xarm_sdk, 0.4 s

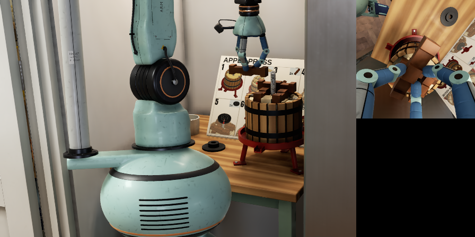R 212 -261 1037, 1 2 -100, 87 -49 0, 27, tips 0 -25 146, 17 11 145, -16 10 145. Base. Camera -1533 -68 1423, 95 2 -30, 0 -100 -6
arm.set_servo_cartesian([212.4, -260.7, 1036.6, -179.9, -1.0, 60.7])
arm.set_gripper_position(159)
arm.move_thumb(0.0, -24.9, 146.5)
arm.move_index(16.7, 10.9, 145.2)
arm.move_middle(-16.1, 10.2, 145.2)
base.move(0.0, 0.0, 0.0)

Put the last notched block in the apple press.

arm.set_servo_cartesian([179.1, -310.0, 1011.1, -179.5, -0.4, 60.7])
arm.set_gripper_position(69)
arm.move_thumb(0.0, -17.8, 144.1)
arm.move_index(16.7, 5.9, 144.2)
arm.move_middle(-14.6, 4.5, 143.4)
base.move(-0.3, -0.1, 0.0)
